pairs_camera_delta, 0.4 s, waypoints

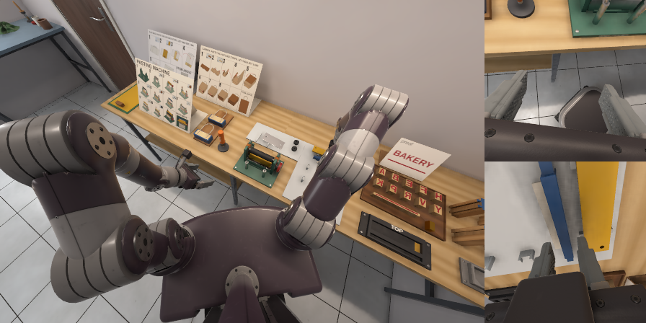R 468 -9 807, 23 61 75, 51 -74 44, 32. L -166 56 682, 44 3 90, 71 60 -36, 94. Base. Camera 748, 0 -51 -86

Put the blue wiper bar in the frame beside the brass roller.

R: position x=+5 y=+20 z=+27 rotation rx=+0.2 ry=+0.0 rz=-0.1 | L: position x=+0 y=+0 z=+0 rotation rx=+0.1 ry=+0.0 rz=+0.0 | base forward=+0 left=+0 turn_left=+0.0
